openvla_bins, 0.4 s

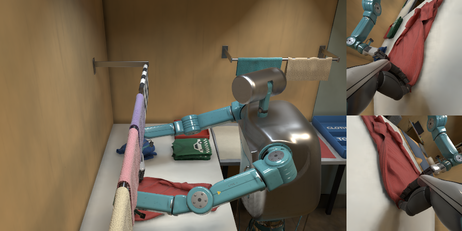R -176 318 1536, -20 90 39, 27 43 -86, 1, tips 16 42 121, 20 57 123, 4 59 123. L -179 427 1317, -20 86 48, -26 43 -87, 0, tips 16 -43 121, 21 -57 123, 4 -58 123. Base. Camera 986, 0 -89 -45

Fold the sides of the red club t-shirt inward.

128 129 128 128 128 128 0 128 131 128 128 126 128 128 126 128 129 127 131 128 128 128 0 128 125 128 128 130 128 128 130 128 128 128 128
